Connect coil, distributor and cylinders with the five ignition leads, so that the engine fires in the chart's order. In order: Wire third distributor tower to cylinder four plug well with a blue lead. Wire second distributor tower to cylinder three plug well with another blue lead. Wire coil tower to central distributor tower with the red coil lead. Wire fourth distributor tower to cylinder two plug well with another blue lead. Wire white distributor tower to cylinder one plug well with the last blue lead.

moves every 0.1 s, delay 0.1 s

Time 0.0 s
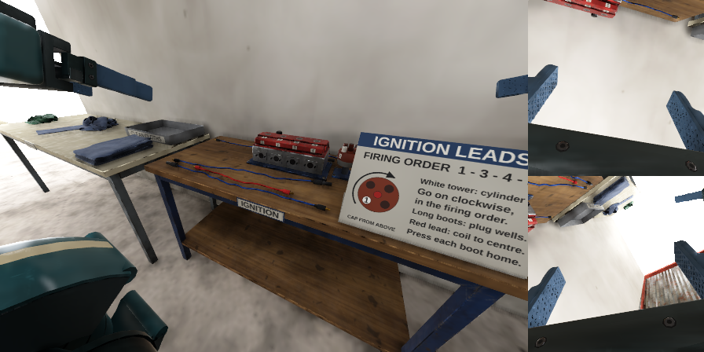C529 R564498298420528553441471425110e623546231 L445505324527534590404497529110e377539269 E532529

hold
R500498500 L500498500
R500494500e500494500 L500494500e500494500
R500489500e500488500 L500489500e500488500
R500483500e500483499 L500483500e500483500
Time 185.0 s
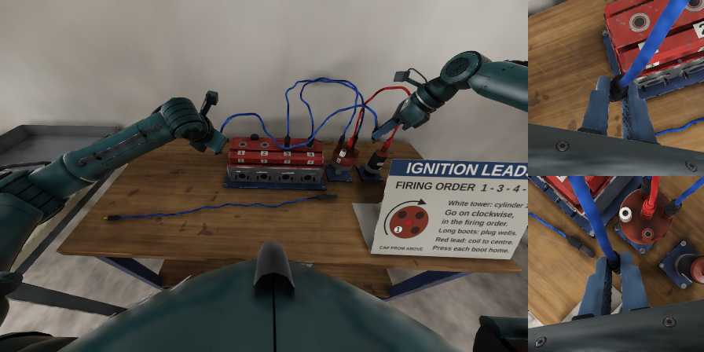C546 R589578369461587529561500579011e619531278 L470583367513575565585525454013e401563297 E502547

R512502514508500510500 L536500519494499484500
R510510515505500507500 L533502523496499490500e527500515
R505517516503500504500 L530504527498500495500
R496525515502500502500 L523508529499500497500
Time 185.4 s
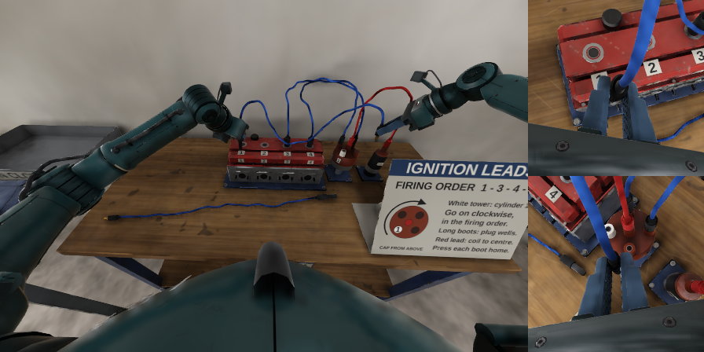C546 R594580375451579537561500580011e618536281 L485583376527576559589505454013e413564303 E502547

R489529513502501502500 L517510528499500497500
R489524509 L511508522
R493515505501500501500 L506505514500500499500
R496506502 L502502506
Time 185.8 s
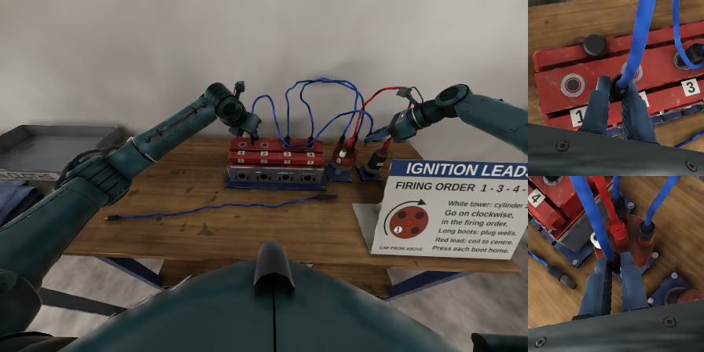C546 R590591380449577539561500579011e615541284 L492587386529576558589500454013e421564306 E502547

R498502500
L500500500
hold
hold
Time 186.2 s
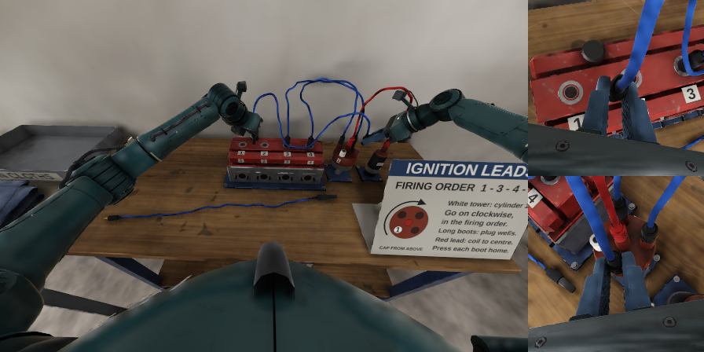C546 R590592381449576539561500579015e615542284 L492587387530576558589500454013e422564307 E502547

R500501501 L503501501
L506501503
R498503502 L512502505
R498505502 L516503507
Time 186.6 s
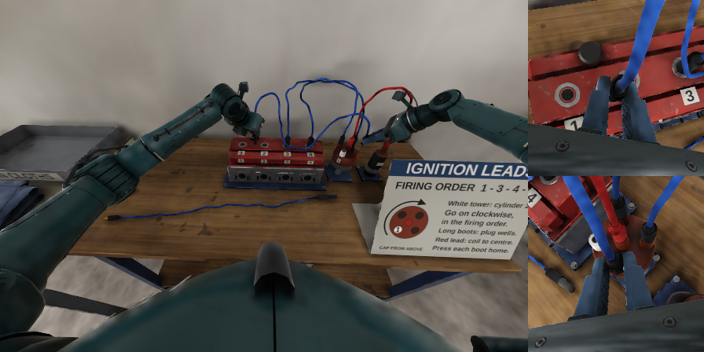C546 R590592381449576539561500579016e614542285 L495588388530576558589500454013e425564307 E502547

R498506503 L519504508
R498506503 L519505508500500500500
R498507501e498500503 L513506505
R499508500 L505508502
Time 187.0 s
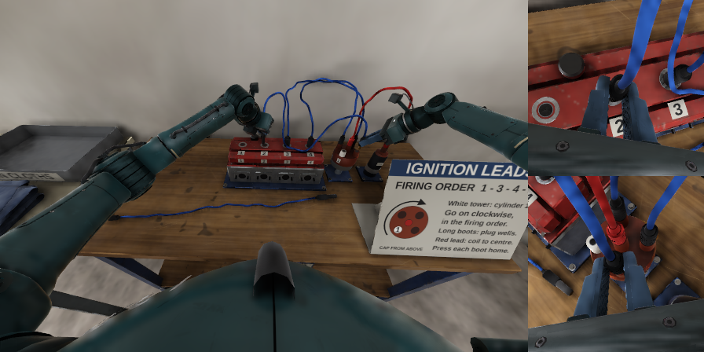C546 R589595382449576539561500579016e613543286 L502590391530576557589500454015e432563309 E502547

R500508500 L500509501
R500509500 L500509500
R500507500 L501507500
R500506500 L501505500
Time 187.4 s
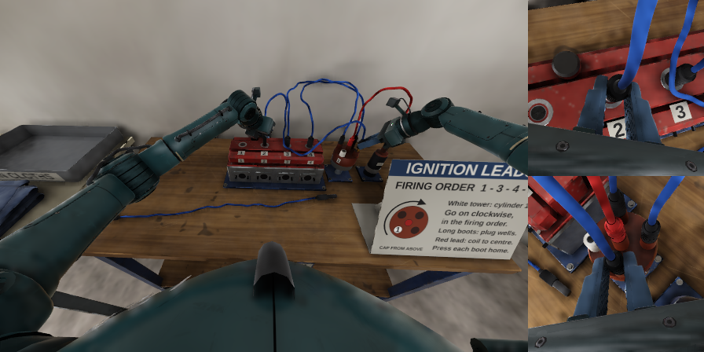C546 R589597382449576540561500579016e613544287 L502594392530576557589500454019e433565309 E502547

R500507500
hold
hold
hold
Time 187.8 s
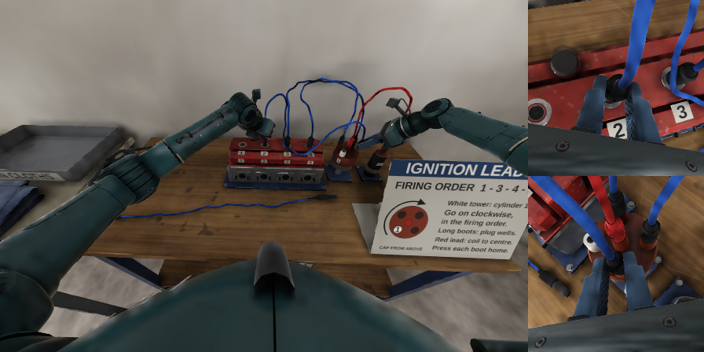C546 R589597382449576540561500579016e613544287 L503594392530576558589500454020e433565309 E502547

hold
hold
hold
R501497499 L500499500
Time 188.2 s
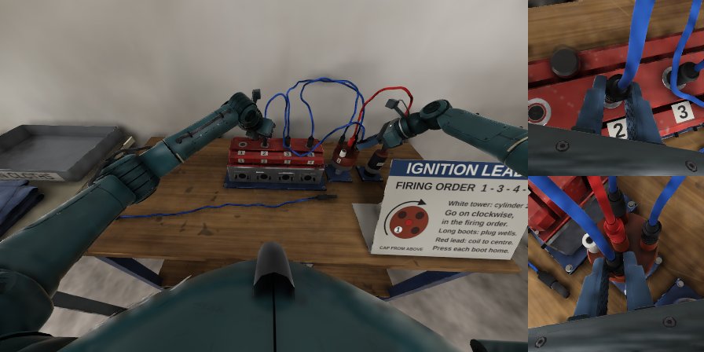C546 R588598382448576540561500579016e613545286 L503595391530576557589500454020e433565309 E502547

R501493499
R500493500
R499496501
R498501502
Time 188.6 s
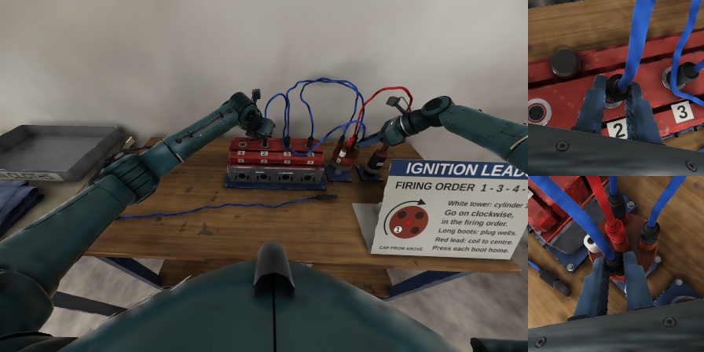C546 R588597382449577539561500579016e612544287 L502594391530576557589500454020e433565309 E502547

R499504501
R500506500
R500506500
R500506500
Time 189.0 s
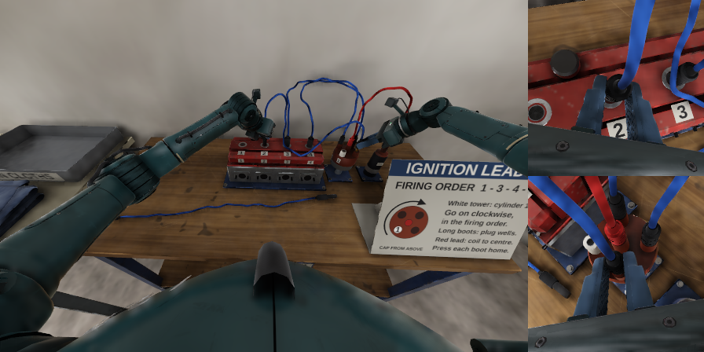C546 R588598383449576540561500579016e612545287 L502594392530576558589500454020e433565309 E502547

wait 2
R500507500
R500509500
R500511500
R500513500
hold
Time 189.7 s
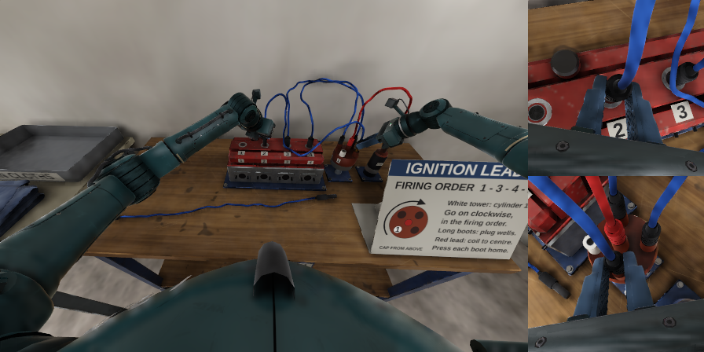C546 R588598383448575540561500579016e612545287 L503594392530576558589500454020e433565309 E502547

hold
R500505500
R500498501
R501492501
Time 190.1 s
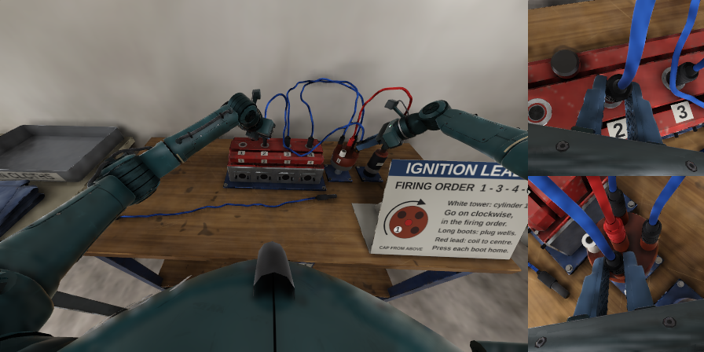C546 R588599382449576539561500579016e612545287 L502595391530576557589500454020e433565308 E502547

R502492501
R502497501
R501504501
R500506500
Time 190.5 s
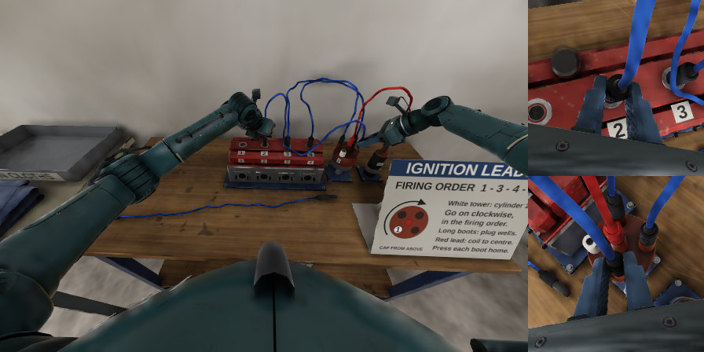C546 R589597383449576539561500579016e612545287 L502594391530576557589500454020e433565309 E502547

R500506500
R500507500
hold
hold
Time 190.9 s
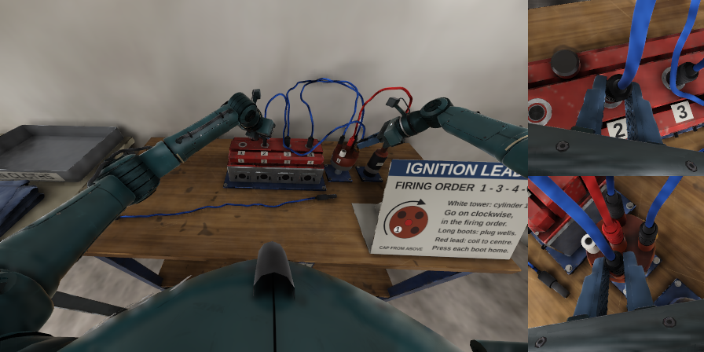C546 R589597383449576540561500579016e612545287 L503594392530576558589500454020e433565309 E502547

R500502499
R500498499
R501497497
R502497496e503495498
R502500497
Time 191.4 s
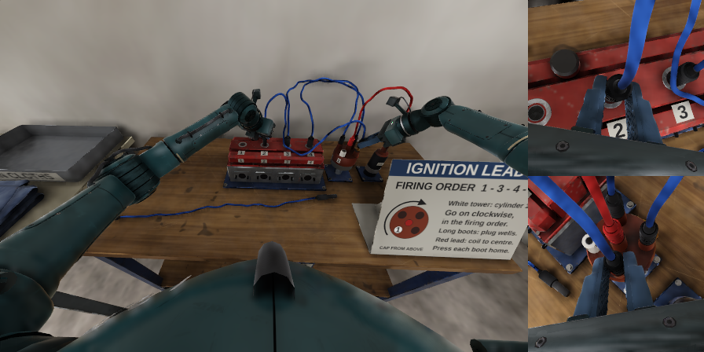C546 R589597382449577539561500579016e613544286 L502594391530576557589500454020e433565308 E502547

R500503500
R500507500
R500507500
hold
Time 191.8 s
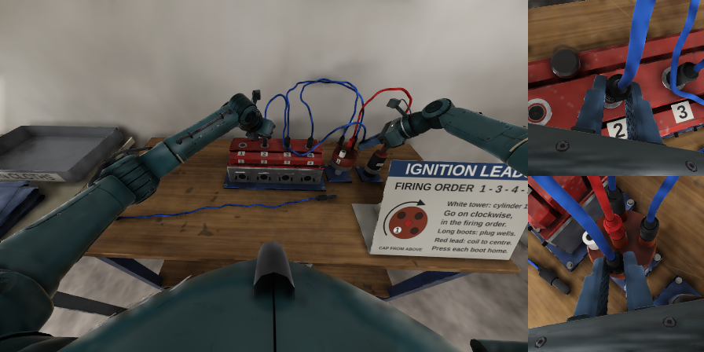C546 R590598382449576540561500579016e613545286 L502595392530576558589500454020e433565309 E502547

R500507500
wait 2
R500502500
R500498501
R500497502
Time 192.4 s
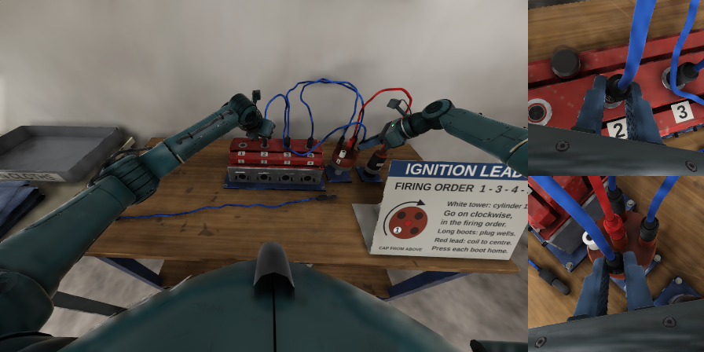C546 R590598382449576539561500579016e613545286 L502595391530576557589500454020e433565308 E502547

R500497503
R500500502
R499503501
R500506500
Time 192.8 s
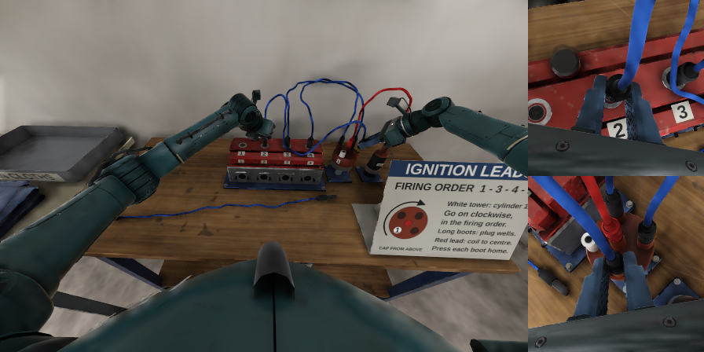C546 R589598382449576539561500579016e612545287 L502595391530576557589500454020e433565308 E502547

R500507500
hold
hold
R500504500
R500500499
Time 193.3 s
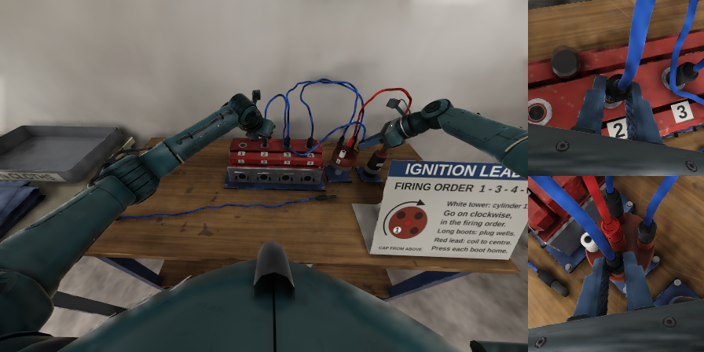C546 R590598383449576540561500579016e612545287 L503595392530576558589500454020e433565309 E502547

R501496499
R502491497
R502489495
R503491494499500500500
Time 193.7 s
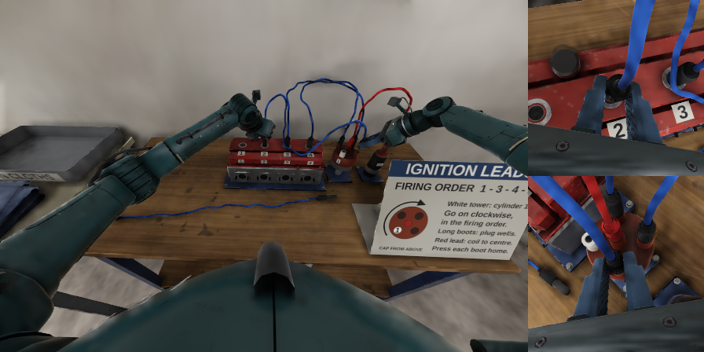C546 R590596382449576539561500579016e614544285 L502595391530576557589500454020e433565308 E502547

R503495496
hold
hold
hold
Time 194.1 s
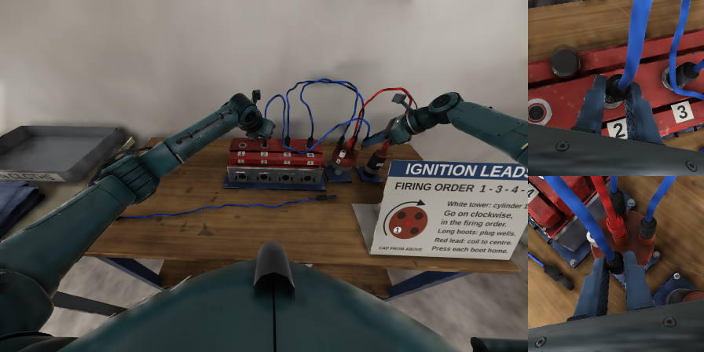C546 R591594380449577539561501579016e614543285 L502595391530576557589500454020e433565308 E502547

hold
R497502502
R494504504
R494506504
R496508503
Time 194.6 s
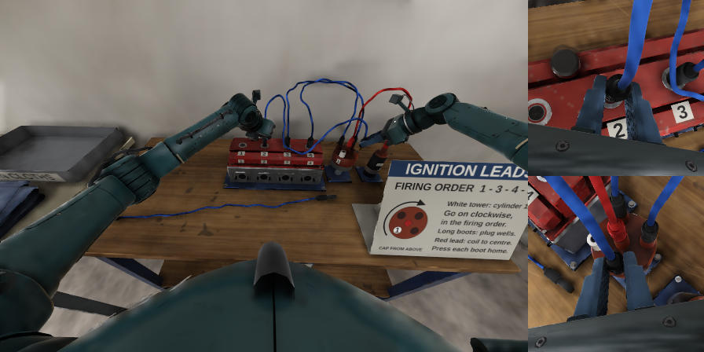C546 R589595382449577539561501579016e613544286 L502595391530576557589500454020e433565308 E502547

R498510502
R499510501
R500508500
R500506499
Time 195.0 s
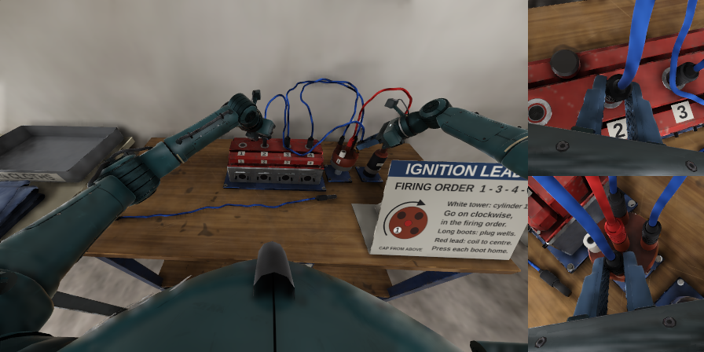C546 R588599382449576539561500579016e612546287 L502595391530576557589500454020e433565308 E502547

hold
R500503499499499499500
Re499497501
hold
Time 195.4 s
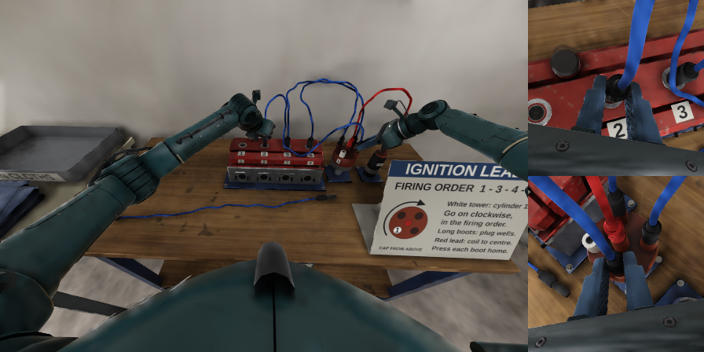C546 R588599383449577539561500579016e612545287 L502595392530576557589500454020e433565309 E502547

hold
hold
R500506499 L500507500
R500510500 L500515500
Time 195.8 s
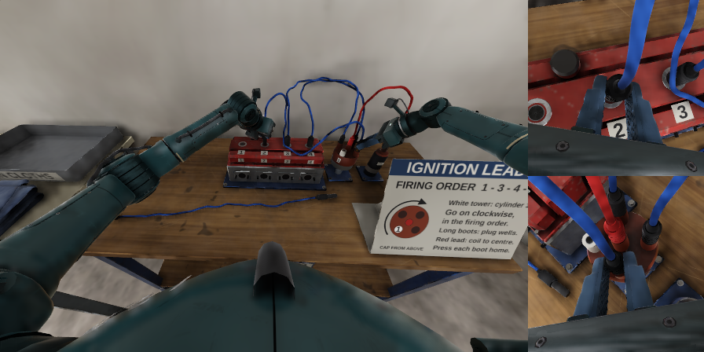C546 R588598383449577539561500579016e612544287 L502595392530576558589500454020e433565309 E502547

R500513500 L500520500499499500500e501505497
R500515500 L500525500499497501500e502506497
R499517500498502500500 L500532500498495501500
R499520500498503499500 L500538500497496501500
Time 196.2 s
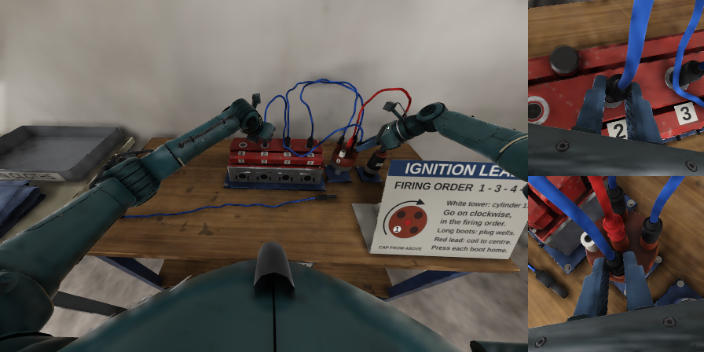C546 R589600384449575541562499578016e612546289 L503598393528574561591500458020e433567309 E502547

R499519500497497499500 L500535500496504501500
R499518500497493499500 L500534499495511502500
R499516500496498499500 L500532499495503502500
R499515500497505498500 L500525499496492502500
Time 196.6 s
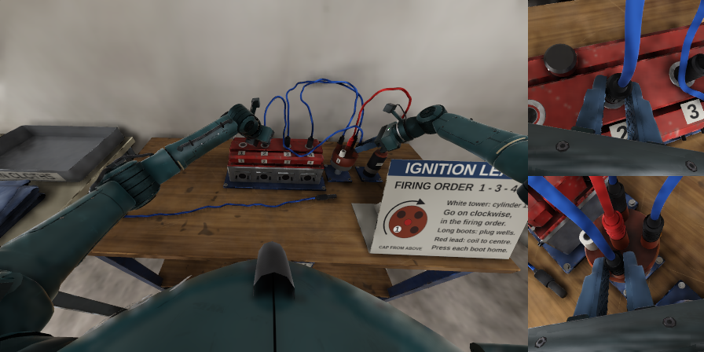C546 R589601383447575540560499580016e611547289 L503601393532574559588500453020e433569308 E502547

R499515500497503498500 L500520498496498503500
R499515500497499499500 L500520498496508503500
L500519498496502502500
R499514500497498498500 L500518498497492502500
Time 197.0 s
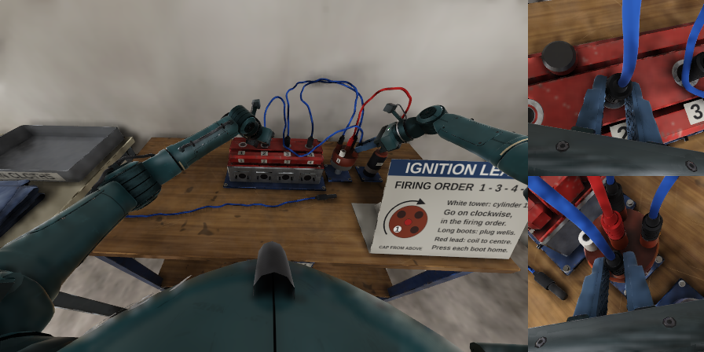C546 R589601383448575541562499579016e612547288 L503602393531574559588500453020e433569308 E502547

R499511500 L500514498497495502500
R499506500 L500509498497503502500
R499502500 L500504498496505502500
R499498500 L500499498
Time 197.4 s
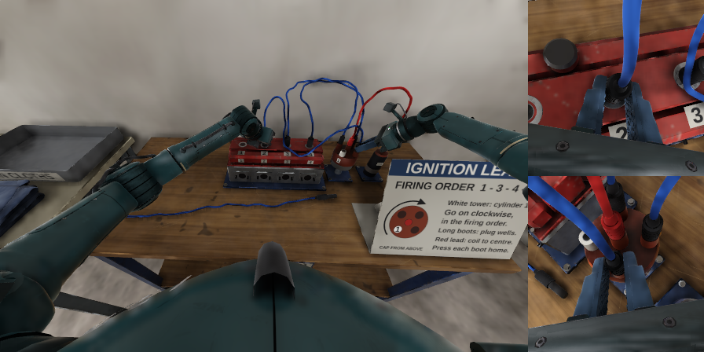C546 R588601383448576539561500579016e612546287 L502602392530575558589500455020e433568307 E502547

R499497500 L500498497498501501500
hold
R499499500 L500500497
R499500500 L500501497
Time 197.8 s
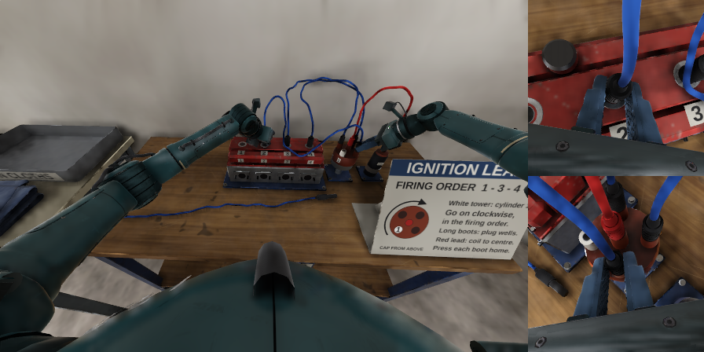C546 R588601382449577538561500580016e611546287 L502602392530576558589500454020e433568307 E502547

hold
hold
R499500500500500500510
R499500500500500500509
hold
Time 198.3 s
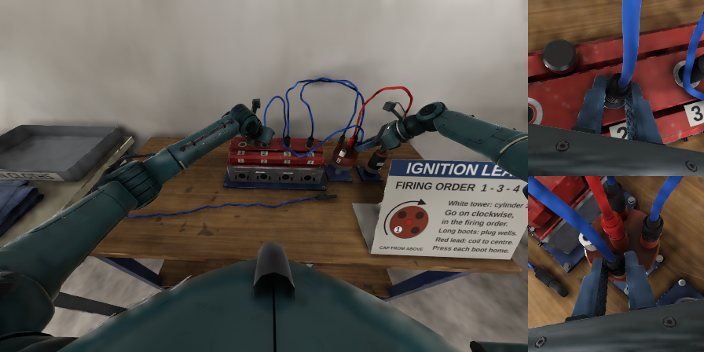C546 R588601382449577539560500580026e611546287 L502602392530576558589500454020e433568307 E502547

hold
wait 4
R501500499
hold
hold
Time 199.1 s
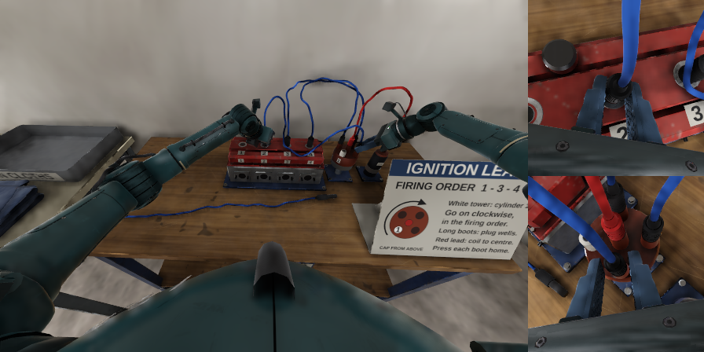C546 R588601382449577539561500580025e611546287 L502602392530576558589500454020e433568307 E502547

hold
L500506497
L500510497499499501500
L500514497499494501500e503503499
L500518498498490501500
L500519498497499501500
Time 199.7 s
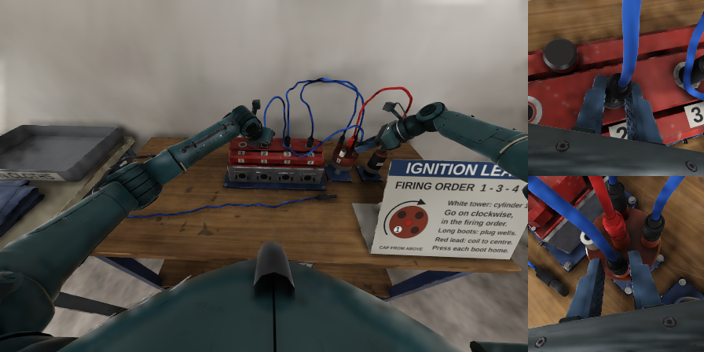C546 R588601383449577539561500580025e612546288 L503602392527575561591500459020e434569308 E502547

L500518498497511502500
L500519498497517502500
L500519497497515502500
L499519497497503502500
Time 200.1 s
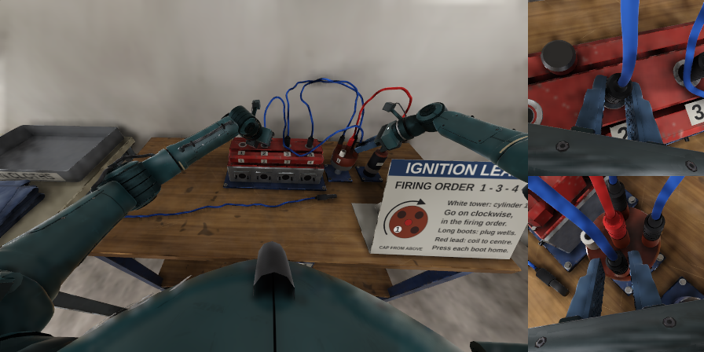C546 R588601383449577539561500580025e612546288 L503602393535575557585500448020e432568308 E502547

L499519497497490502500
L499518498497484502500
L500518498497485502500
L500518497497496502500
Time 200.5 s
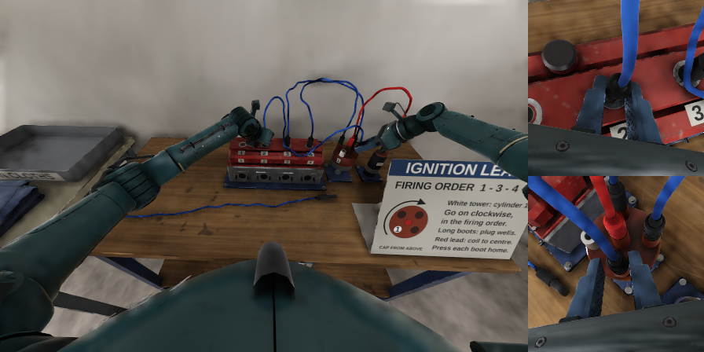C546 R588601383449577539561500580025e612546288 L502602393528574561591500459020e434569308 E502547

L500518497496507502500
L500514497496509502500
L500509497
R500501501 L500504497
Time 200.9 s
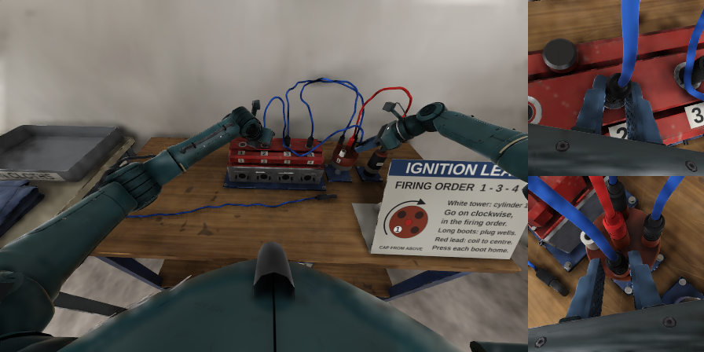C546 R588601382449577539561500580025e612546288 L502602392530574559589500454020e432569307 E502547

L500499497e500493503
L500498497
hold
L500500497
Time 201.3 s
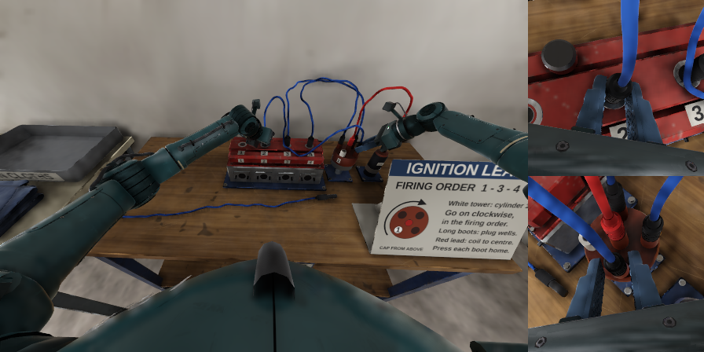C546 R588601382449577538561500580025e611546287 L502602392531575558589500454020e432567307 E502547

L500501497
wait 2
R500500499500500500475 L500501497498500501510
L500501497498500501509
hold
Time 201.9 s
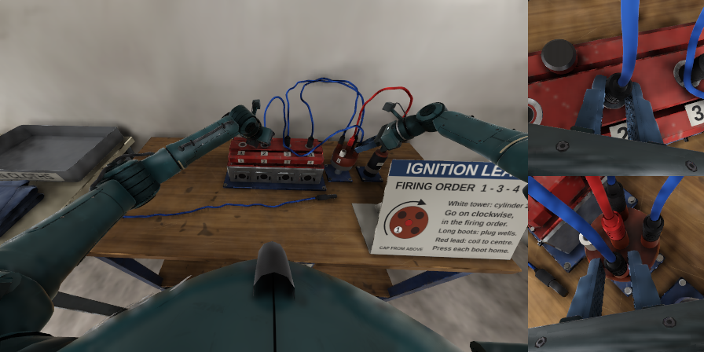C546 R588601382449577539561500580018e612546287 L503603391530576557589500454029e432567307 E502547

hold
hold
R500500500
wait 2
R500504500
R500508500500501500500
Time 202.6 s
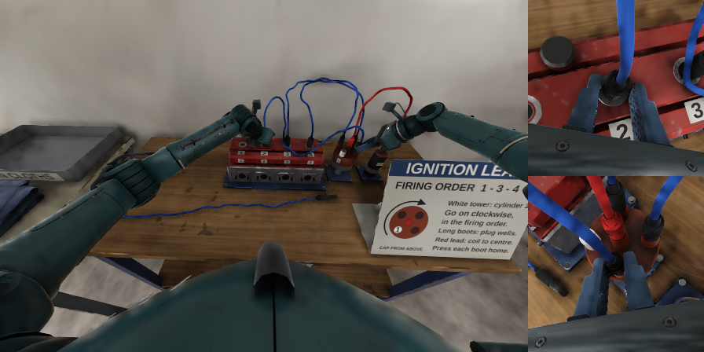C546 R588601382449577539561500580016e611546287 L503603391530577557589500454029e433567308 E502547

R500512500500507499500
R500516500499510499500
R500516500498501499500
R500516500498489499500
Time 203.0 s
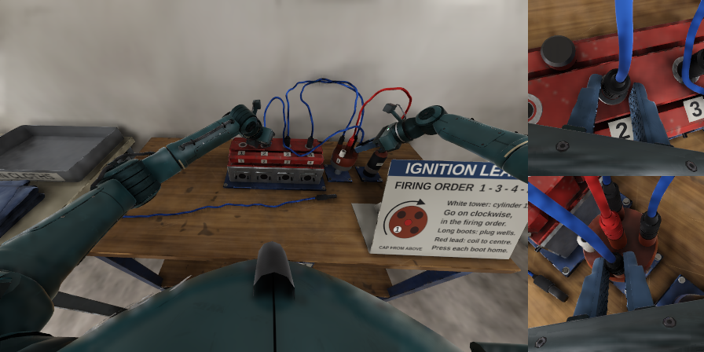C546 R589602383452576544567500574016e613547287 L503602392530576557589500454029e433567308 E502547

R500516500498483498500
R500516500498485498500
R500516500499498498500e496502504
R500516500499511498500
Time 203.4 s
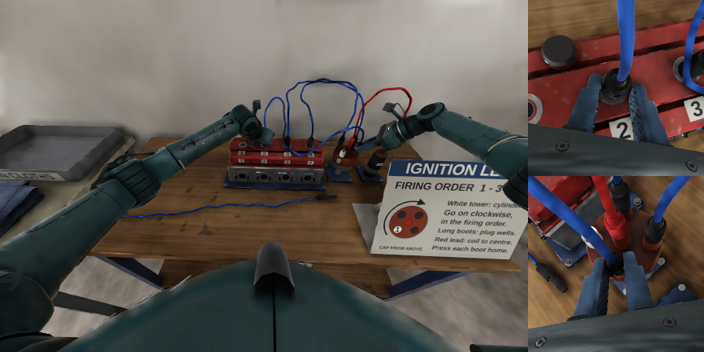C546 R589602383444576534552500585016e608548291 L503602392530576557589500454029e433567308 E502547

R500516500499516498500
R500516500498515499500
R500516500498503499500 L500502502
R499515499498492498500
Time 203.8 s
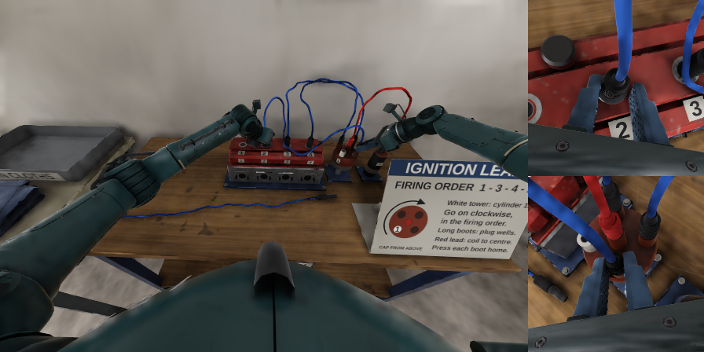C546 R589601383452576544568500574016e614546286 L503602392530576557589500454029e433567308 E502547

R499511499498492498500
R499507500498496499500
R499502500
R499498500
